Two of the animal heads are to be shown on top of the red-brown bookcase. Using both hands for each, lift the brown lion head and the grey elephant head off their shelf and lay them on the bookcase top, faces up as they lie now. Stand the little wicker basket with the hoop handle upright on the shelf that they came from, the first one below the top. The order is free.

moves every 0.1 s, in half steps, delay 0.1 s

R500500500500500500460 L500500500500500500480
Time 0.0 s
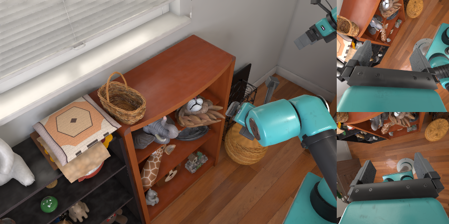C547 R618650469447581523570528565094 L550650379499572569584538461094

R496508499496504499460 L499506504501498499500
R490520499487508499460 L496514510503498497500
R479540499474516498460 L489528520505494494500
R470560497462524497460 L484544532508490491500
R462574497455532496460 L480556539509488490500
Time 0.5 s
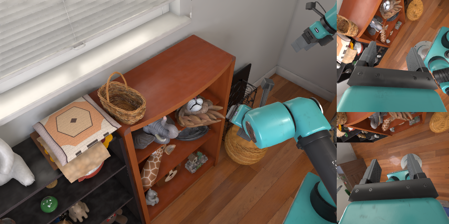C547 R615656469449585516576535554060 L548654382499570571587536465074

R460580496449538494460 L479560540511486488500
R457578496446540494460 L478562542511484488500
R457576496447540492463 L478564542511484488500
R459576497449542491500 L476564543511484488500
R460572496449542491500 L476562541511484488500
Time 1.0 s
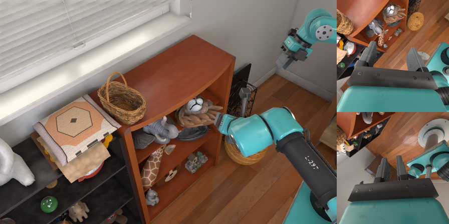C547 R603678468455589490589545503015 L542671394496563577594528481074

R460570496449542491500 L478564545511484488500
R457568496450542489500 L476564543511484488500
R459564497451542488500 L478564542509484490500
R459564497450542486500 L476564541509482490500
R457562499450542486500 L478564542509482490500
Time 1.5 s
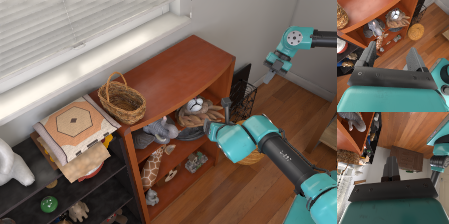C547 R592697467454582467582525449000 L536688406491556582598519498074

R457560499451542485500 L476564543508482491500
R459558497451542482500 L476564543510482493500
R457558499451542482500 L475562542510482493500
R459556500451542482500 L476564541510480493500
R459554500451542482500 L476564541508480494500
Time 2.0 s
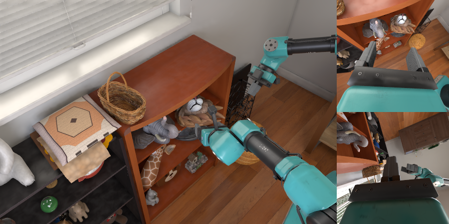C547 R580714467448569450555482418000 L529706418481550584598510517074

R459552500451540482500 L476564541507480495500
R458554502450540481500 L475564542507480495500
R458554502448540479500 L475564542508480497500
R458550502451538479500 L475564539510480498500
R458548502450538478500 L475566542508480500500
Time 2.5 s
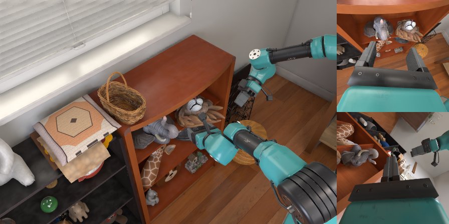C547 R569728467438553442516436425000 L523723429467545583593504535074

R458548502448538479500 L475564542508480500500
R458548505448538479500 L475564542507480501500
R458548505450536478500 L476564541507478501500
R458546505450534478500 L476562541509478502500
R456546503447536478500 L476562541509478505500
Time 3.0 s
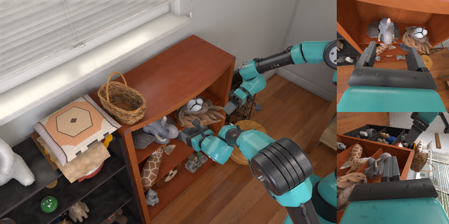C547 R557742468427539443479409465000 L516741441451539578585500553074

R456544503447536478500 L477558536509480505500
R458546505447534478500 L479552532509482505500
R458544505448534479500 L485538522506486505500
R456544506448534479500 L492524514503492503500
R458542505445532480500 L496512507501496501500
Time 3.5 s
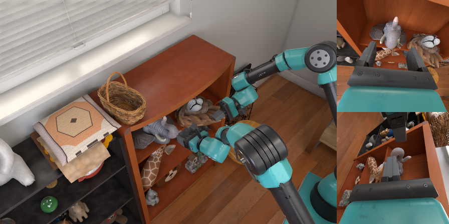C547 R545754469416528453458412523000 L510754449437531571575500566074

R456542506445532480500
R455542505445534480500
R455540505444534481500
R455540505446532482500
R455538505446532485500
